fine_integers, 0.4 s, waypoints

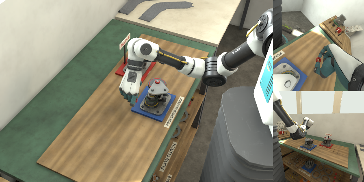R 449 -242 131, 1 -1 -100, 23 97 0, 7, tips 18 32 106, 18 63 108, 7 45 63, -10 43 56, -22 42 51. Camera 420 648 1074, 2 -71 -70, -100 -3 1
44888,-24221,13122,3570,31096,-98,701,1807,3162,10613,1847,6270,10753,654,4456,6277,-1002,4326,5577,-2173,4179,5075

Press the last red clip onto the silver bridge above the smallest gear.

38348,-31035,14278,129,31397,-12,0,1877,3961,10269,1979,5400,10315,653,4458,6338,-1014,4354,5553,-2106,4095,5160
